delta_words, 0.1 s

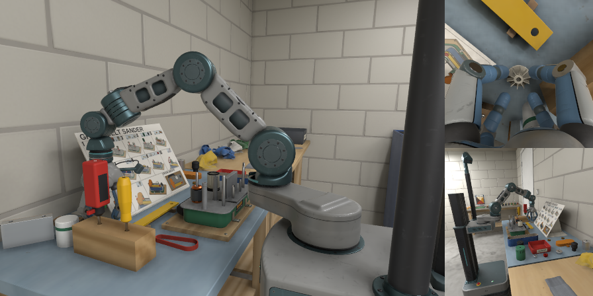R -323 328 761, 0 100 -1, -45 0 -90, 50, tips 0 -34 158, 34 0 158, 0 34 157, -34 0 158. Base. Camera 370, 0 17 99, 100 -1 0

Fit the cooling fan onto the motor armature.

R right 1 down 17 close 1t500500500i500500500m500500500r501500500 B500500500
